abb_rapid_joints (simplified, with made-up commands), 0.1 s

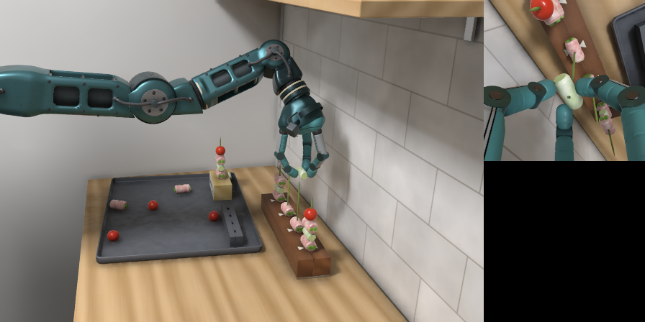R joints -5 75 37 -36 -87 -119, 731 -15 189, 10 -1 -99, -49 87 -5, 23, tips 0 -18 151, 18 11 152, -17 10 152. Torso joints 633. Base. Camera 355 -980 587, 22 91 -35, 97 -24 1
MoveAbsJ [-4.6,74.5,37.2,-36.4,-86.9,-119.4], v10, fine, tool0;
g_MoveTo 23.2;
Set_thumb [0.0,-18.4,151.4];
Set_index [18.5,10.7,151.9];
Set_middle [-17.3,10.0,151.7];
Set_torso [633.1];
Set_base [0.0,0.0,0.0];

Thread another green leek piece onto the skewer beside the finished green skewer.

MoveAbsJ [-4.5,72.5,41.2,-36.3,-88.5,-120.7], v200, fine, tool0;
g_MoveTo 8.2;
Set_thumb [0.0,-18.8,151.4];
Set_index [13.1,7.7,149.6];
Set_middle [-14.3,10.5,151.0];
